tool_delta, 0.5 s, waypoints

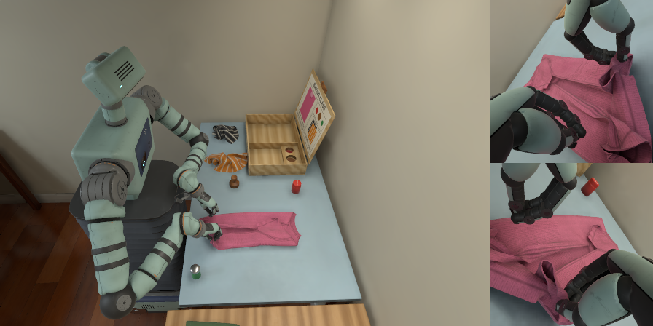R -111 994 591, 0 100 0, 91 0 41, 0, tips 14 35 102, 16 48 104, 4 48 104. L -130 986 703, 0 100 1, -96 -1 30, 0, tips 12 -48 100, 20 -44 102, 3 -45 104. Base. Camera 1042, 1 70 72, 100 -2 0

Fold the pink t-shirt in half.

R500500501500501500499t502519490i501485493m500495498 L510518498500500501519t498525505i501488503m501489501 B500500500
